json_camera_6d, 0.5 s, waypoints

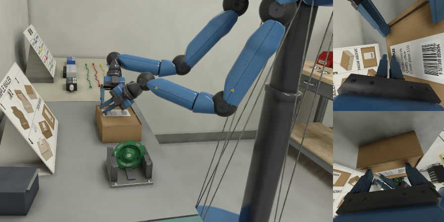R -236 -35 1394, 5 93 -36, 97 4 23, 90. L -261 -11 1311, -81 48 34, 55 82 16, 12. Base. Camera 567, 9 -93 -35
{"right": {"position": [-0.236, -0.035, 1.394], "rotation": [-0.225, 0.365, 0.903, 0.973, 0.041, 0.226], "gripper": 0.090}, "left": {"position": [-0.261, -0.011, 1.311], "rotation": [0.204, -0.320, 0.925, 0.551, 0.819, 0.162], "gripper": 0.012}, "base": [0.000, 0.000, 0.000]}

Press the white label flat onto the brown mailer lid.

{"right": {"position": [-0.237, -0.028, 1.396], "rotation": [-0.226, 0.359, 0.905, 0.973, 0.045, 0.225], "gripper": 0.090}, "left": {"position": [-0.197, -0.005, 1.337], "rotation": [0.205, -0.328, 0.922, 0.559, 0.812, 0.165], "gripper": 0.013}, "base": [0.000, 0.000, 0.000]}
